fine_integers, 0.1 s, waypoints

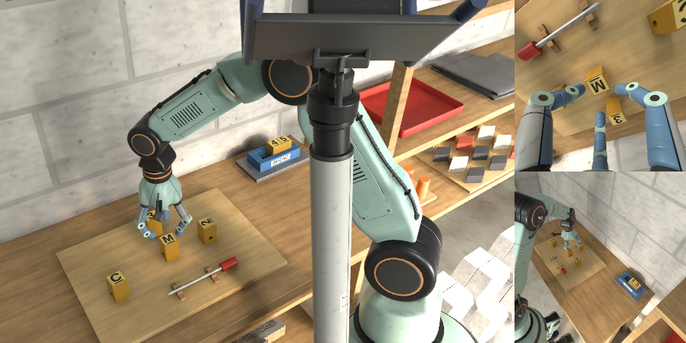R 398 262 98, 0 -1 -100, 83 56 -1, 52, tips 0 -34 147, 29 17 147, -30 17 146. Base. Camera -377 557 904, 64 -45 -62, -56 -83 3
39836,26243,9780,14758,27665,-186,5162,0,-3377,14682,2911,1670,14677,-2962,1690,14646,0,0,0

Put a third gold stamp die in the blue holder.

36112,35684,9306,14948,27513,-185,5097,0,-3305,14671,2926,1691,14679,-2908,1643,14655,-9,16,-1
